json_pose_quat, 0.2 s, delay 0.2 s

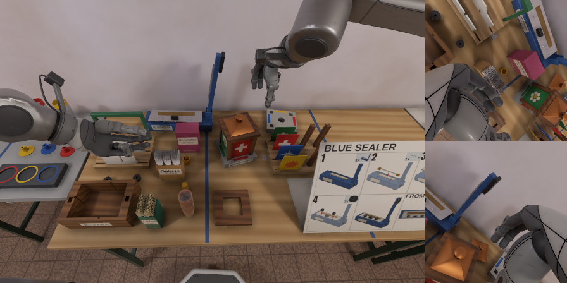R 583 -114 323, 0 0 -100, 98 19 0, 64, tips 12 11 134, 26 91 135, 7 91 136, -11 43 71. L 443 188 286, 22 -95 -24, -24 -29 93, 40, tips 14 -23 134, 25 -79 135, 7 -79 135, -11 -43 72. Base. Head 2 50. Camera 132 4 654, 64 3 -77, 4 -100 0
{"right": {"position": [0.583, -0.114, 0.323], "rotation": [0.001, -0.637, -0.771, -0.002], "gripper": 0.064, "thumb": [0.012, 0.011, 0.134], "index": [0.026, 0.091, 0.135], "middle": [0.007, 0.091, 0.136], "ring": [-0.011, 0.043, 0.071]}, "left": {"position": [0.443, 0.188, 0.286], "rotation": [0.594, 0.788, -0.029, 0.160], "gripper": 0.040, "thumb": [0.014, -0.023, 0.134], "index": [0.025, -0.079, 0.135], "middle": [0.007, -0.079, 0.135], "ring": [-0.011, -0.043, 0.072]}, "base": [0.000, 0.000, 0.000], "head": [0.041, 0.878]}

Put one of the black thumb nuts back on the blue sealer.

{"right": {"thumb": [0.012, 0.010, 0.134], "ring": [-0.011, 0.043, 0.070]}, "left": {"position": [0.498, 0.217, 0.311], "rotation": [0.670, 0.521, 0.520, 0.097]}}
